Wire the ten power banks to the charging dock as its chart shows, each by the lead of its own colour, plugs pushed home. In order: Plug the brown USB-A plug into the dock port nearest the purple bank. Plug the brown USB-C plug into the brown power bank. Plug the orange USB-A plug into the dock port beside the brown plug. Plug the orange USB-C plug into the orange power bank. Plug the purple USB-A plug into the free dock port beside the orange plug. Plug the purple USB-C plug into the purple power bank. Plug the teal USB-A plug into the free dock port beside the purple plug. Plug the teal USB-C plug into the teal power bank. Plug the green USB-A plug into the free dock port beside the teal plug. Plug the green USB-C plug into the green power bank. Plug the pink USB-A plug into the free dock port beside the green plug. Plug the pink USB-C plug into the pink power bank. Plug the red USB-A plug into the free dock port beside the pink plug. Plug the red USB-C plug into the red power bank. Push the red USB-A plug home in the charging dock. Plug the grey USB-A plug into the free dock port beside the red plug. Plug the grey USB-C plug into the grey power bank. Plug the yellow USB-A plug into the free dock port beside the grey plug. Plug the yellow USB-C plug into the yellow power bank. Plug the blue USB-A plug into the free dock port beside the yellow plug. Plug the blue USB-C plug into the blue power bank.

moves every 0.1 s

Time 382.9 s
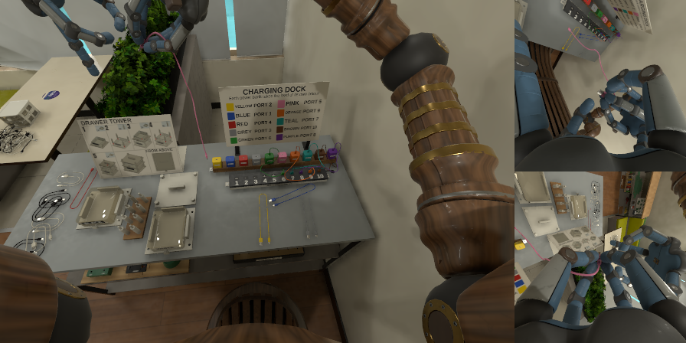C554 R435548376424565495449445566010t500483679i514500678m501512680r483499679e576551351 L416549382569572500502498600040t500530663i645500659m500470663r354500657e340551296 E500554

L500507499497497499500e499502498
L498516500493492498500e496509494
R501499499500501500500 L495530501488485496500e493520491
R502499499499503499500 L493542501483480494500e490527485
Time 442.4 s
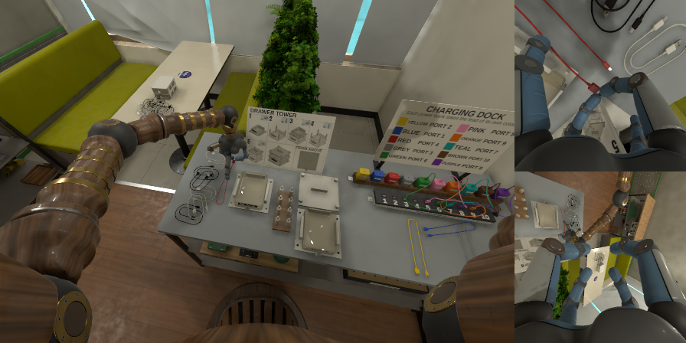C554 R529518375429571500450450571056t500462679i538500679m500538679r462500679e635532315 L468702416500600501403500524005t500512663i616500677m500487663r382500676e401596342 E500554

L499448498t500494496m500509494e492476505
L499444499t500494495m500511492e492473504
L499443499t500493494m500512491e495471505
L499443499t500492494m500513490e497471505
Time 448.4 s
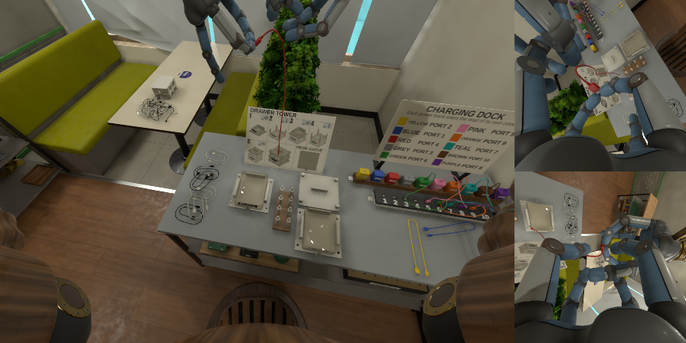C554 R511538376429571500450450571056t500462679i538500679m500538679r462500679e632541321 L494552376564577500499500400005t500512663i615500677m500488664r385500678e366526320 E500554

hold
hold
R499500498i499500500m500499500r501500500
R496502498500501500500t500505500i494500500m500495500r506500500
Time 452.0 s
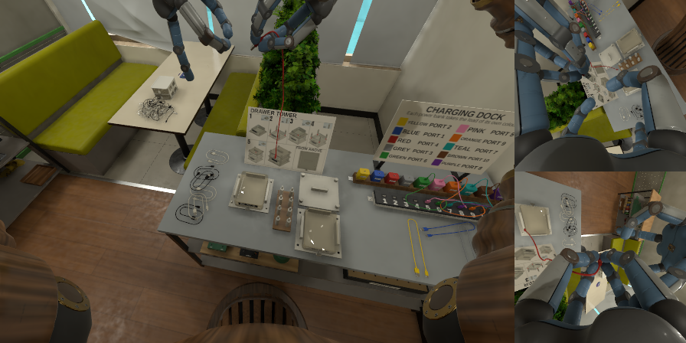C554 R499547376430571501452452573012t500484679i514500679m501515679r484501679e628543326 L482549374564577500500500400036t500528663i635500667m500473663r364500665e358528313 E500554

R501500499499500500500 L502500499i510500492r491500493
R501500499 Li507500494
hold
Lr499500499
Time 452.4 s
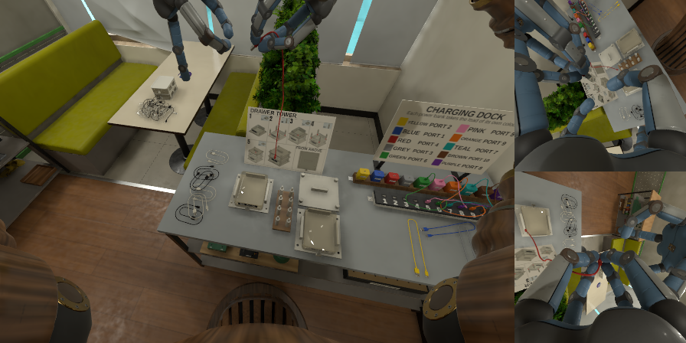C554 R499548376430571500452453574012t500484679i514500679m501515679r484501679e628543325 L482549373564577499499500400039t500529663i645500658m500470663r355500658e358528313 E500554

Li501500499
hold
hold
hold
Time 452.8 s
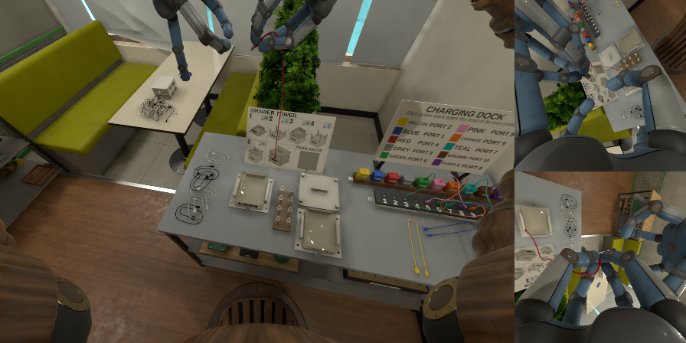C554 R499548376430571500452453574012t500484679i514500679m501515679r484501679e628543325 L482549374564577500499500400039t500529663i645500659m500470663r354500658e358528313 E500554

Ri493498497m497495497
hold
L501499498
Li502500498
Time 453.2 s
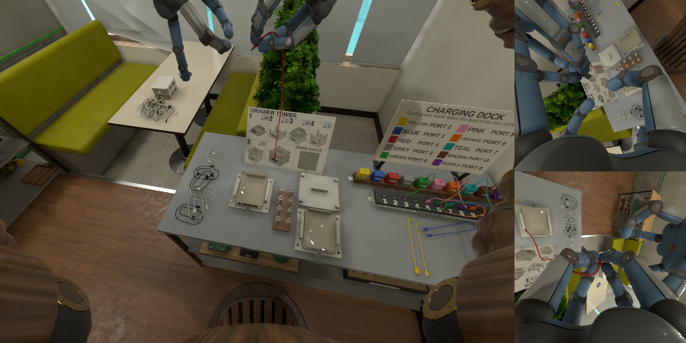C554 R499548376430571500452453574012t500484679i514500680m500515679r484501679e628543325 L482549373564577499499500400039t500529663i645500659m500470663r354500658e358528313 E500554

hold
hold
L498508496501501498500
L495520492503502495500e486526496
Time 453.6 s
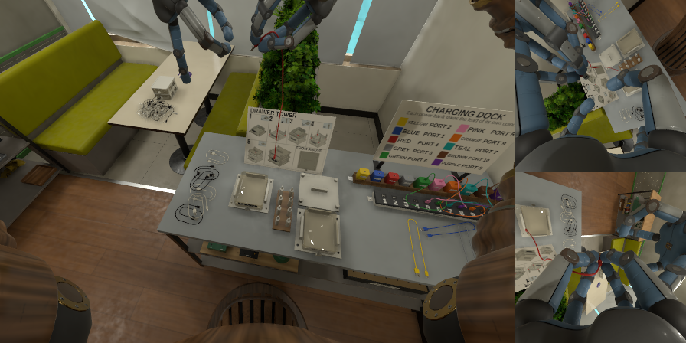C554 R499548376430571500452453574012t500484679i514500680m500515679r484501679e628543325 L481552373565576500498501400039t500529663i644500659m500470663r354500658e357529313 E500554

R500499499500501500500 L491536488504504490500e476548491
R499499499500502499500 L487548484505506487500i502500498e470566485
R501498501499507498500 L486555482506507487500i498504502e471568479
R505496504498511497500i491503495m499494497e504484492 L486556480508508487500i496505504e476572476
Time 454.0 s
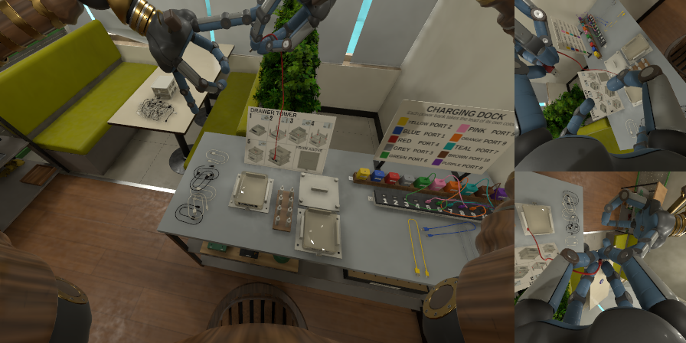C554 R499549375433574506455453576009t500486678i515488679m501515678r486499679e629540324 L477570368579562500495506400040t500529663i655489648m500470663r354500658e346551305 E500554

R510493507496516497500e504476490 L489556479510510487500i494510507e482582477
R510493507494520496500e501468488 L493556481510510488500i492510509e492585478
R508499505495522494500m501494497e498464486 L494553487507508488500i500505500e501580478
R509499506497523494500e497469488 L494552490504506488500i501501499e507576477
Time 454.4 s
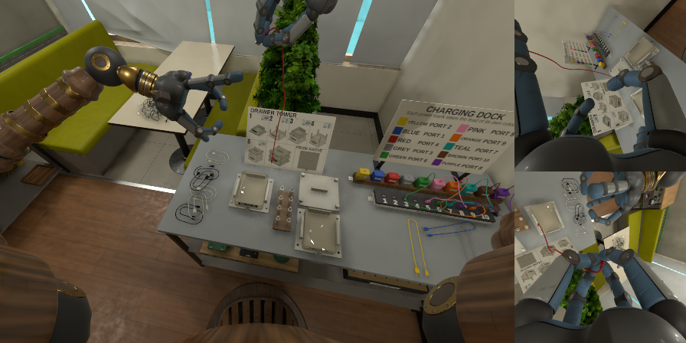C554 R503547380443579521477460589007t500489677i515496680m498515678r487499678e630527318 L474594362589544496486519403040t500529663i645501658m500470663r354500658e341588294 E500554

R508499505498522495500e495483496 L495551491503506487500e513572476
R507499504499523496500e494495503 L496552493501506487500e519569476
R508499505501524497500e492501508 L499555496500505486500e525567478
R508499505501525497500e490504511 L501557498499504486500e531563480
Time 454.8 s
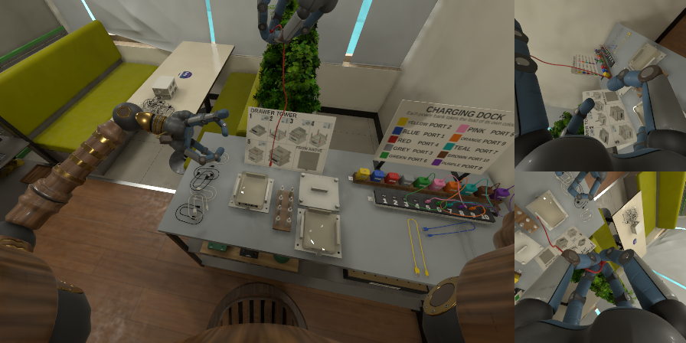C554 R506547383455582536504462592007t500489677i515496680m498515678r487499678e629522317 L472614360596526490483524404040t500529663i645500659m500470663r354500658e349620282 E500554

R508500506502526498500e488500511 L505559502496503485500e537559484
R508499506503528499500e486497511 L510560507494502483500e544554491
R508499506505529499500e484498512 L518559515491500482500e549548499
R509500507506529500500e482498514 L524554523488497483500e551541506
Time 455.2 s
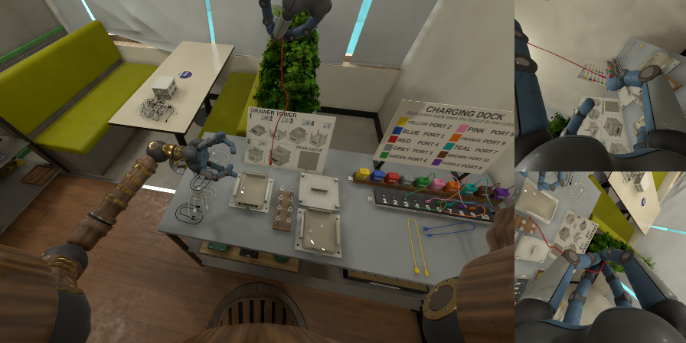C554 R511547388478580556544457579007t500489677i515496680m498515678r487499678e623522322 L478642365599495487488517402040t500529663i645500659m500470663r354500658e367645276 E500554

R509500507507528501500e480502516 L531544528486494485500e549533509
R508499506507526502500e480500515 L536534529486492487500e545525510
R506500503506520501500e483494509 L539522522489493492500e535517510
R504500501505514500500 L538513512494495497500e525510509
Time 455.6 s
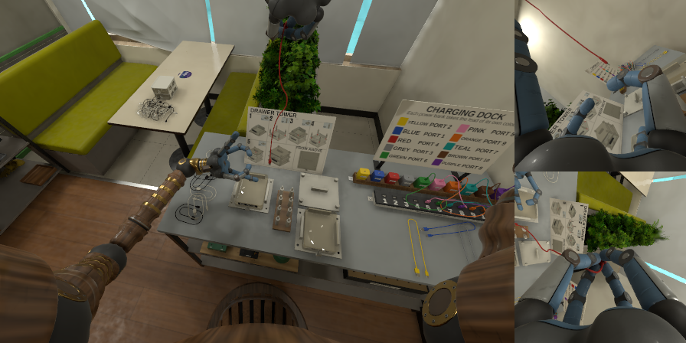C554 R514547391498574567569453555007t500489677i515496680m498515678r487499678e616520326 L493655375597476497498501400040t500529663i645500659m500470663r354500658e387656279 E500554

R502499499503507500500 L529505504e516505506
L518501501499498500500e509502505
L508499500
L503499500
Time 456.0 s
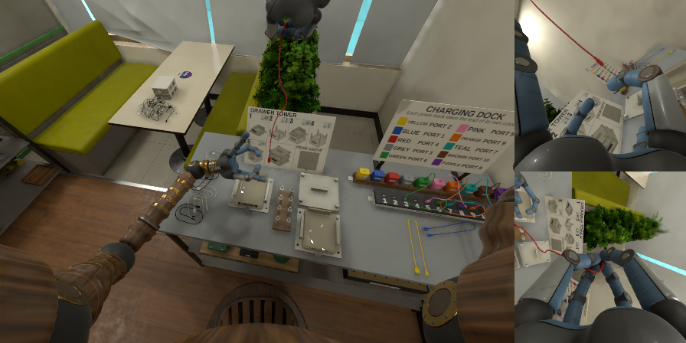C554 R514547391500573568571452552007t500489677i515496680m498515678r487499678e614519327 L500656376597476499499500400040t500529663i645500659m500470663r354500658e392658281 E500554

L500499500
hold
hold
hold
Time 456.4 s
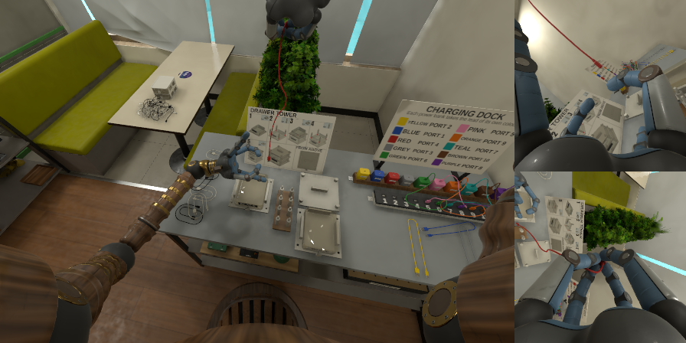C554 R514547391500573568571452552007t500489677i515496680m498515678r487499678e614519326 L500657376597476500500500400040t500529663i645500659m500470663r354500658e392658281 E500554

hold
hold
hold
hold
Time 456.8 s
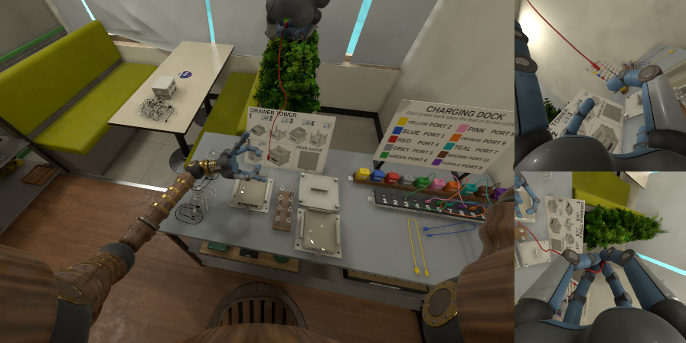C554 R514547391500573568571452552007t500489677i515496680m498515678r487499678e614519326 L500656376597476500500500400040t500529663i645500659m500470663r354500658e391658281 E500554

R501500498
hold
hold
hold
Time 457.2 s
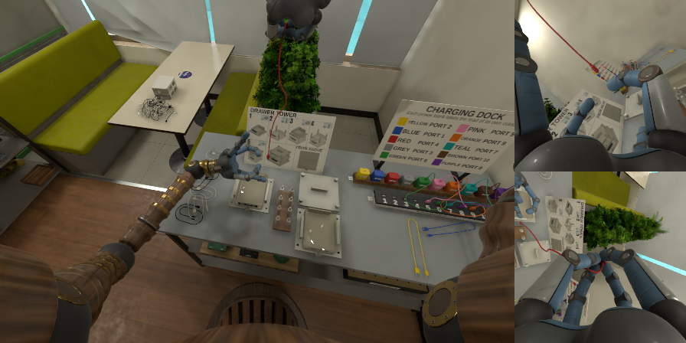C554 R515547391500573568571452552007t500489677i515496680m498515678r487499678e615519326 L500656376597476500500500400040t500529663i645500659m500470663r354500658e391658281 E500554

hold
hold
hold
hold
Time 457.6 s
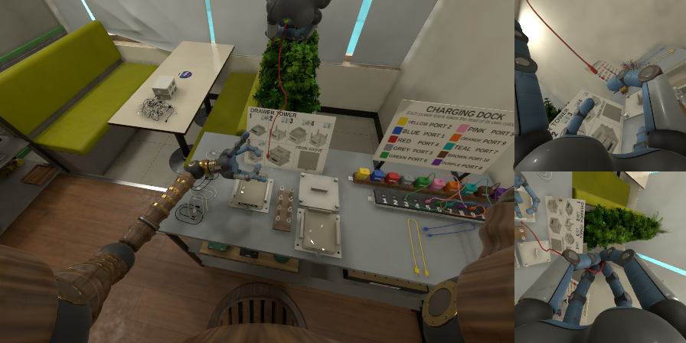C554 R515547391500573568571452552007t500489677i515496680m498515678r487499678e615519326 L500656376597476500500500400040t500529663i645500659m500470663r354500658e391658281 E500554

hold
hold
hold
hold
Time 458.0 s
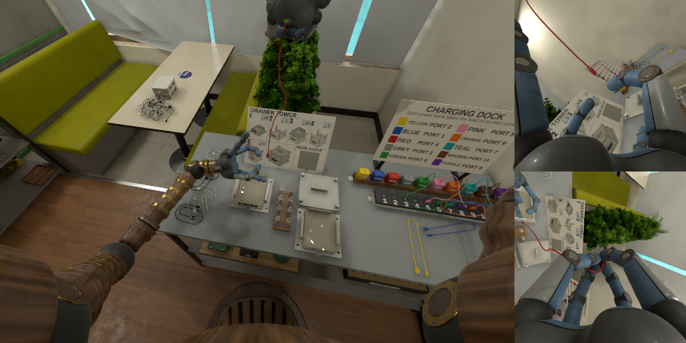C554 R515547391500573568571452552007t500489677i515496680m498515678r487499678e615519326 L500656376597476500500500400040t500529663i645500659m500470663r354500658e391658281 E500554

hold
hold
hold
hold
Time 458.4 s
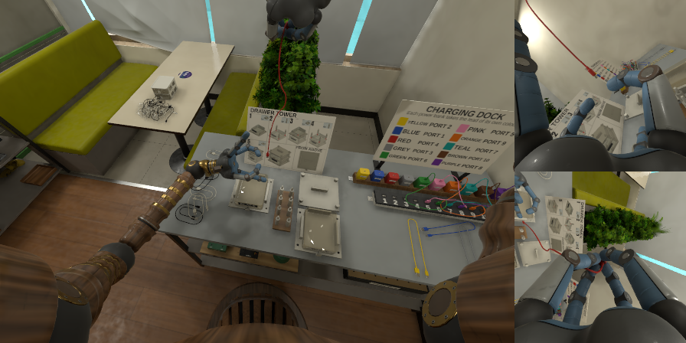C554 R515547391500573568571452552007t500489677i515496680m498515678r487499678e615519326 L500656376597476500500500400040t500529663i645500659m500470663r354500658e391658281 E500554

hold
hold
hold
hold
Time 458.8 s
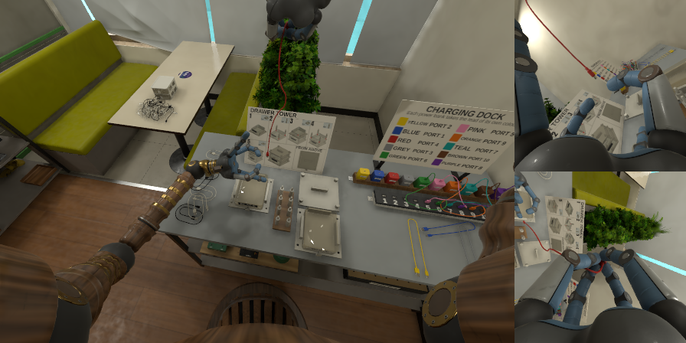C554 R515547391500573568571452552007t500489677i515496680m498515678r487499678e615519326 L500656376597476500500500400040t500529663i645500659m500470663r354500658e391658281 E500554

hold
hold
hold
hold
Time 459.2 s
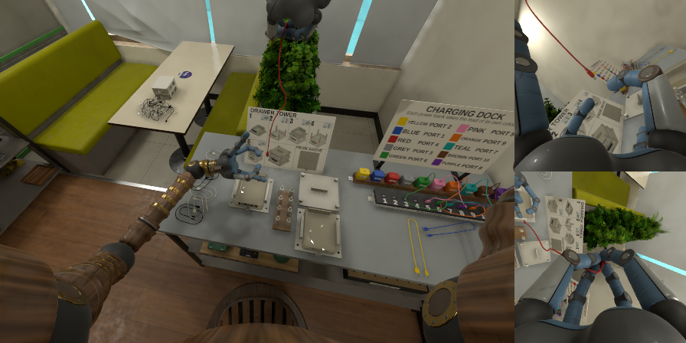C554 R515547391500573568571452552007t500489677i515496680m498515678r487499678e615519326 L500656376597476500500500400040t500529663i645500659m500470663r354500658e391658281 E500554

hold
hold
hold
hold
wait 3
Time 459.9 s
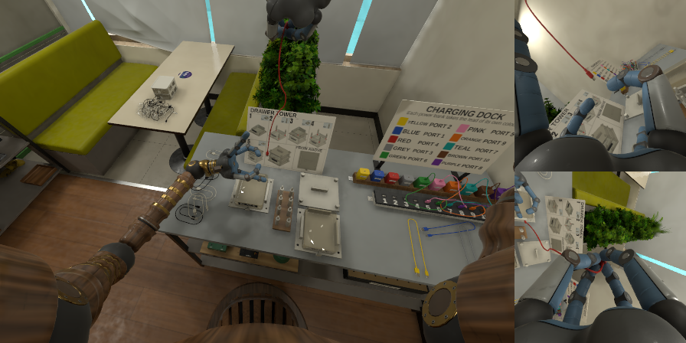C554 R515547391500573568571452552007t500489677i515496680m498515678r487499678e615519326 L500656376597476500500500400040t500529663i645500659m500470663r354500658e391658281 E500554

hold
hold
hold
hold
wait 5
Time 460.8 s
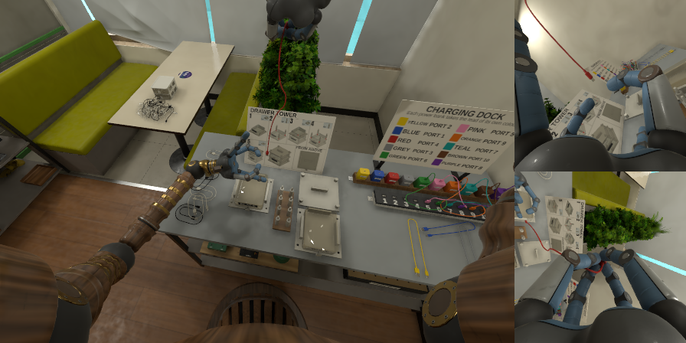C554 R515547391500573568571452552007t500489677i515496680m498515678r487499678e615519326 L500656376597476500500500400040t500529663i645500659m500470663r354500658e391658281 E500554

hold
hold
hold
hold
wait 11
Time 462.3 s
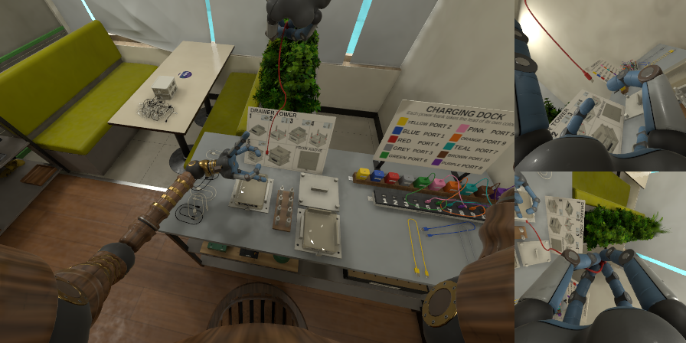C554 R515547391500573568571452552007t500489677i515496680m498515678r487499678e615519326 L500656376597476500500500400040t500529663i645500659m500470663r354500658e391658281 E500554

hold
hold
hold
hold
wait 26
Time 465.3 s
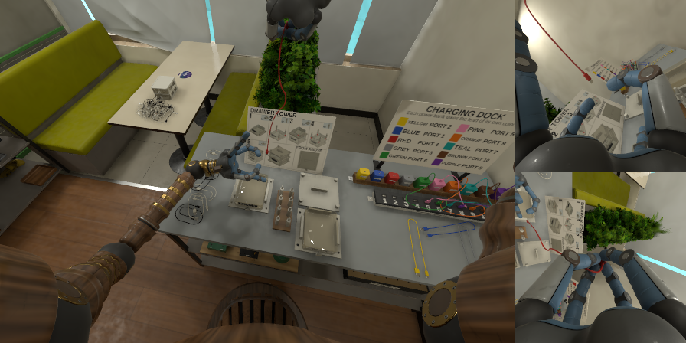C554 R515547391500573568571452552007t500489677i515496680m498515678r487499678e615519326 L500656376597476500500500400040t500529663i645500659m500470663r354500658e391658281 E500554

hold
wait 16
L502494502502506502500t500497500m500503500
L505489506504512503500t500494500m500505500
L510486508504514503500m500505500
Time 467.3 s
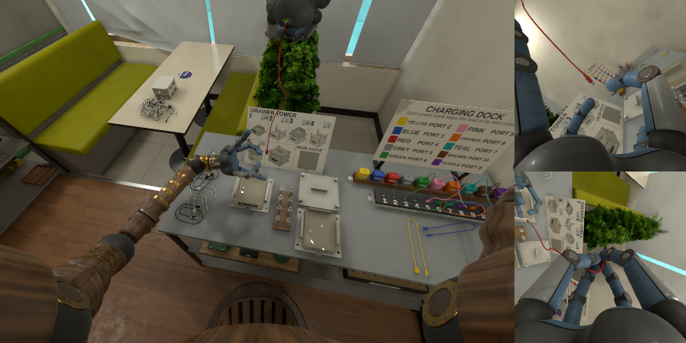C554 R515547391500573568571452552007t500489677i515496680m498515678r487499678e615519327 L501654378597478490491503400035t500527663i645500659m500472663r354500658e391654290 E500554

L515487505504513503500t500495500m500506500
L517489501502508502500t500495500m500506500
L516493496t500495500m500506500e505493513
L509497495t500495499m500506499
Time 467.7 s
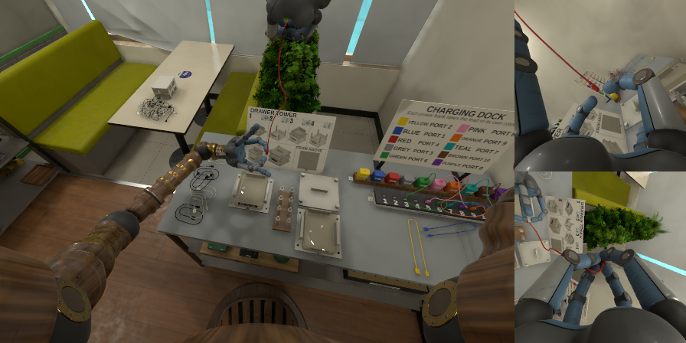C554 R515548391500573568571452552007t500489677i515496680m498515678r487499678e614519326 L507650378596482477478505403021t500520663i645500659m500479663r354500658e393647301 E500554

Lt500494499m500506499
R499499499 Lt500495500m500506500
Lt500495500m500505500
Lt500495500m500505500
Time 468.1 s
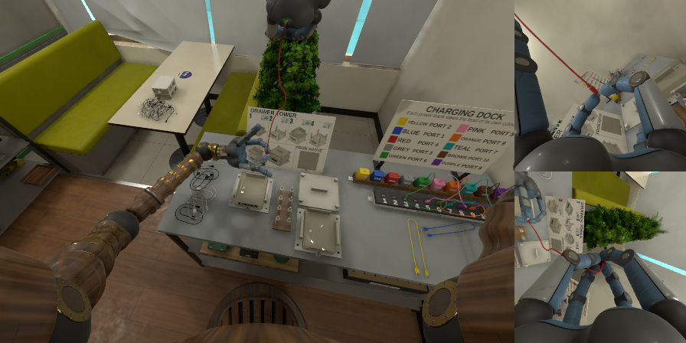C554 R515547391500573568571452552007t500489677i515496680m498515678r487499678e615519327 L508650378596481478478505403010t500514663i645500659m500485663r354500658e393647302 E500554

Lt500495500m500505500
Lt500495500m500505500
Lt500495500m500505500
Lt500498498i501500499m500504496r501500501
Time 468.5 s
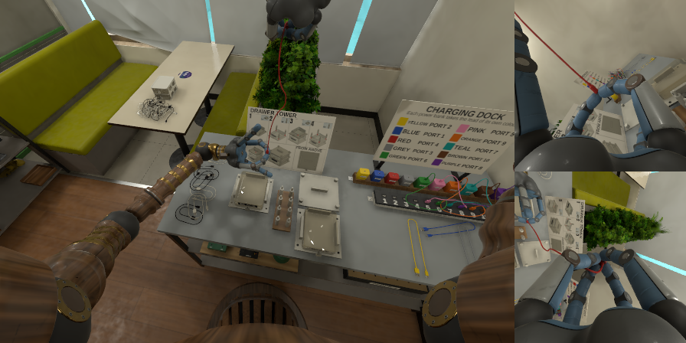C554 R515548391500573568571452552007t500489677i515496680m498515678r487499678e615519326 L508651378596481478478505403000t500509664i645500659m500490664r354500658e393647301 E500554

Lt500494493i498500502m500512489r506500505
L500499499t500490489i494500505m500518483r508500506
Lt500489490i491500507r508500506
Li491500507m500517486r508500506
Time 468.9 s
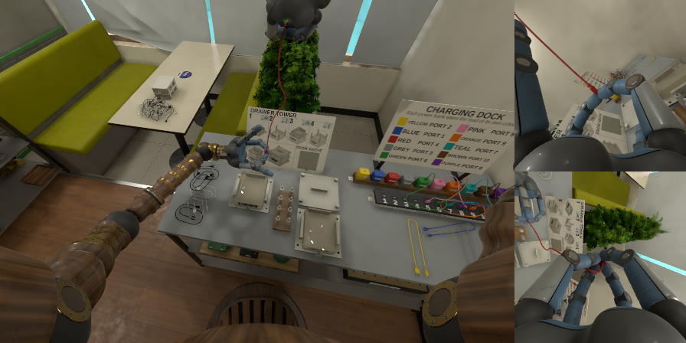C554 R515548391500573568571452552007t500489677i515496680m498515678r487499678e615519326 L508650378596481478478505402000t500508661i639500664m500491661r362500663e393647301 E500554

Lt500490492i492500506r508500506
Li492500505r508500505
Li493500505r508500505
Li494500504r508500505
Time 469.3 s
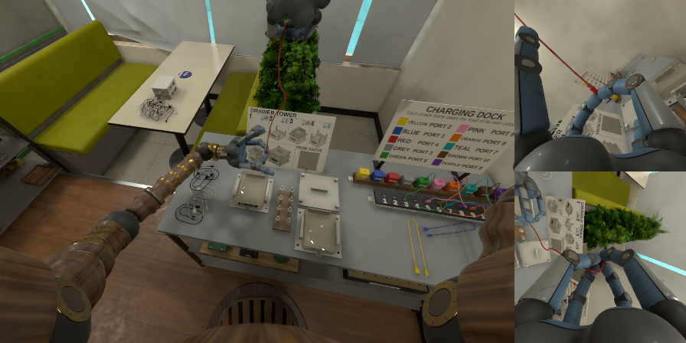C554 R515548391500573568571452552007t500489677i515496680m498515678r487499678e615519326 L508650378596481478478505403000t500508661i630500670m500492661r370500669e393647302 E500554

Li494500503r508500505
Li499500501r509500505
Li499500501r507500504
Li498500501r505500502
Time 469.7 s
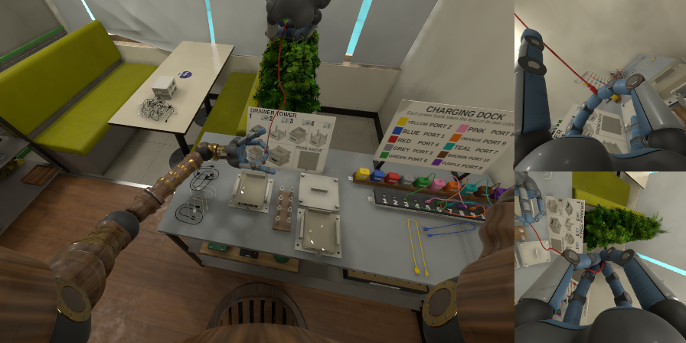C554 R515548391500573568571452552007t500489677i515496680m498515678r487499678e615519326 L508650378596481478478505403000t500508661i627500672m500492661r381500676e393647301 E500554

Li502500499r504500501
hold
Li501500499
Li500500499
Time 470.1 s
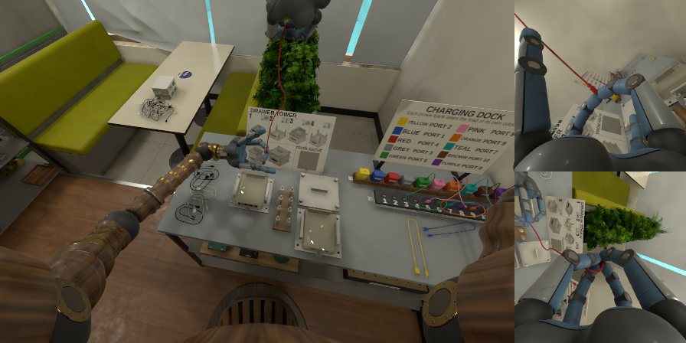C554 R515548391500573568571452552007t500489677i515496680m498515678r487499678e615519326 L508650378596481478478505403000t500508661i627500672m500492661r385500677e393647302 E500554

hold
Li497500502
Li493500504
hold
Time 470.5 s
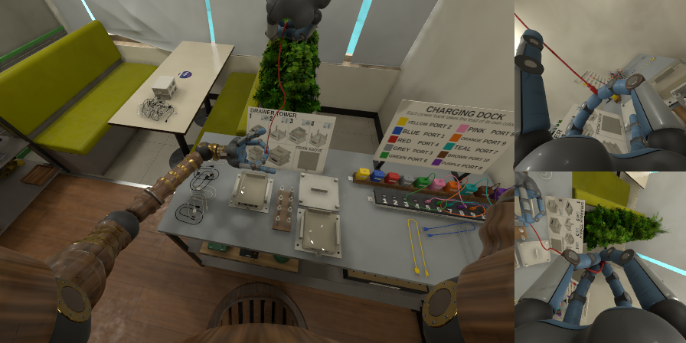C554 R515548391500573568571452552007t500489677i515496680m498515678r487499678e615519326 L508650378596481478478505403000t500508661i624500674m500492661r385500677e393647302 E500554

Li498500501
Li499500500
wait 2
Li497500501
hold
Li496500501m500517487
hold
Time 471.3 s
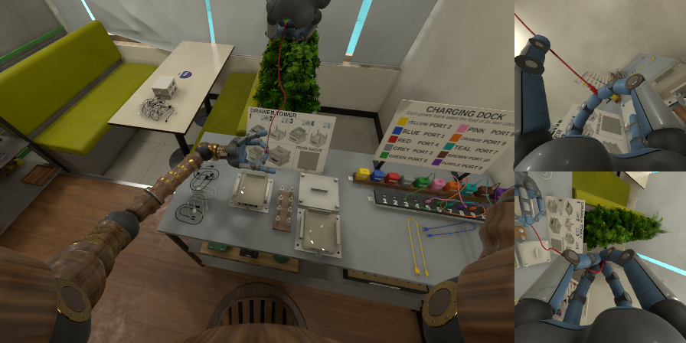C554 R515548391500573568571452552007t500489677i515496680m498515678r487499678e615519326 L508650378596481478478505403000t500508661i616500677m500492661r385500677e393647302 E500554

hold
hold
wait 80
Lm500517485
hold
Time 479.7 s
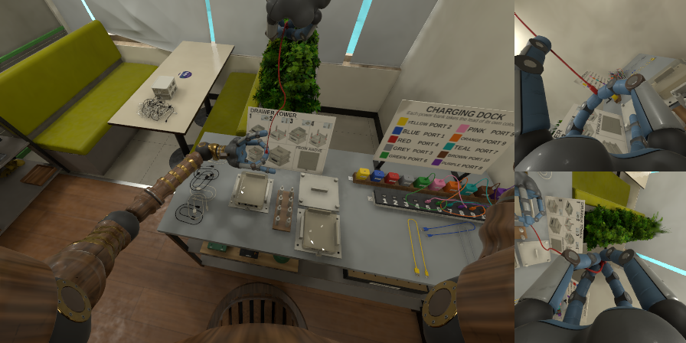C554 R515548391500573568571452552007t500489677i515496680m498515678r487499678e615519326 L508650378596481478478505403000t500508661i615500677m500492661r385500677e393647302 E500554

hold
hold
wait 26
B499496500
B497488500
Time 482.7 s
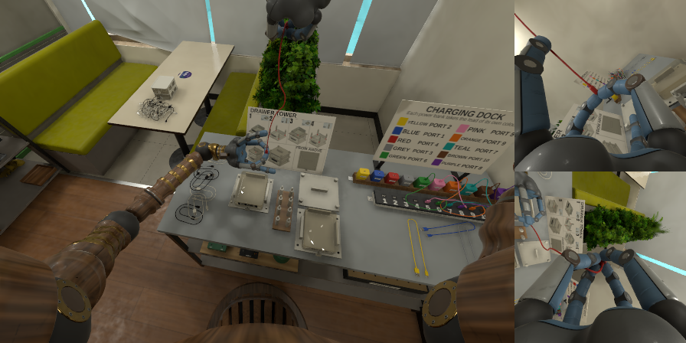C554 R515548391500573568571452552007t500489677i515496680m498515678r487499678e615519326 L508650378596481478478505402000t500508661i615500677m500492661r385500677e394647301 E500554

B495477500
B493467500
B491459500
B490452500
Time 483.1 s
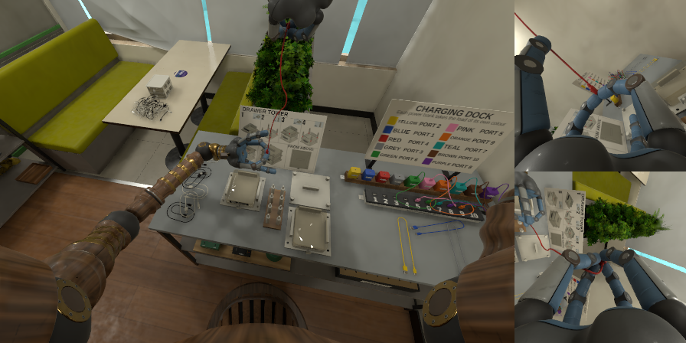C554 R516547391501573568571452552007t500489677i515496680m498515678r487499678e620519325 L509650378596481478478505403000t500508661i615500677m500492661r385500677e397647301 E500554

B489445500
Lm501517486 B487441501
B486439501
B487438500
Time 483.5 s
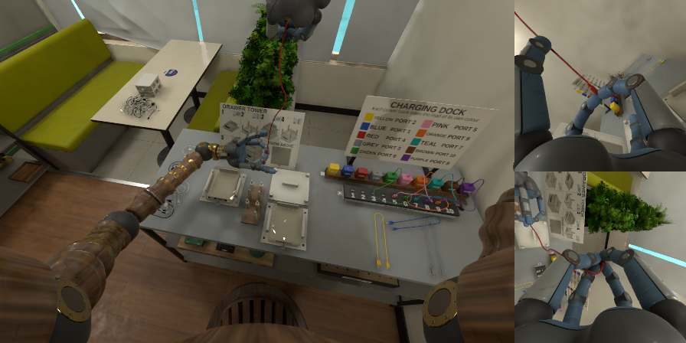C554 R515548391500573568571452552007t500489677i515496680m498515678r487499678e615519326 L508651378596481478478505402000t500508661i615500677m500492661r385500677e393647301 E500554

B487439500
B487441500
B488445500
B490451500
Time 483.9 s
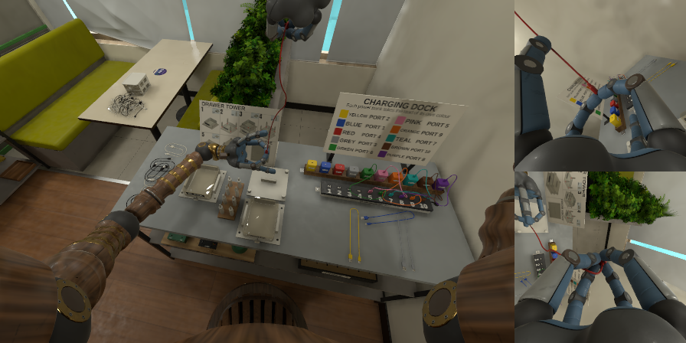C554 R515548391500573568571452552007t500489677i515496680m498515678r487499678e617519326 L508650378596482478478505403000t500508661i615500677m500492661r385500677e395647301 E500554

B491459500
B493467500
B495476500
B497487500
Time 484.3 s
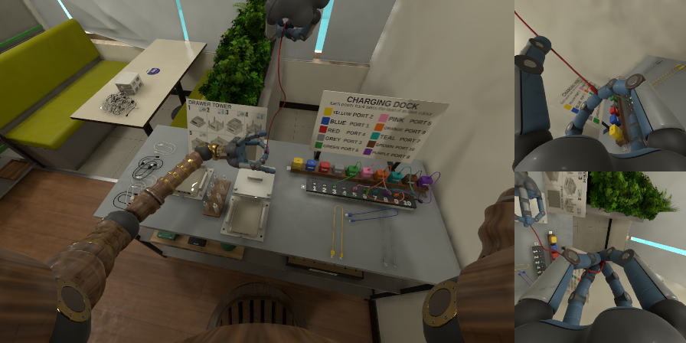C554 R514547391500573568571452552007t500489677i515496680m498515678r487499678e613519327 L507650378596482478478505402000t500508661i615500677m500492661r385500677e392647302 E500554

hold
hold
hold
hold
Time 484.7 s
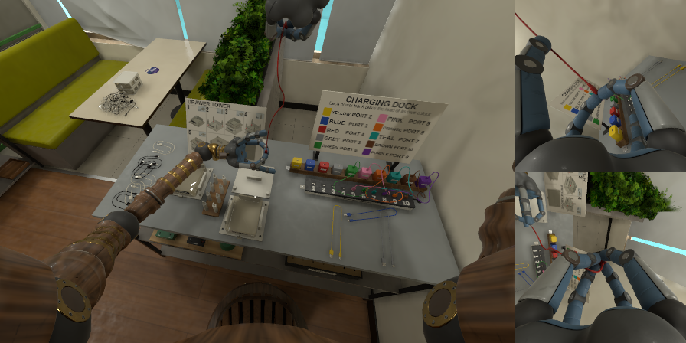C554 R514548391500573568571452552007t500489677i515496680m498515678r487499678e614519327 L508651378596481478478505402000t500508661i615500677m500492661r385500677e393647302 E500554

Lm499517487
hold
hold
hold
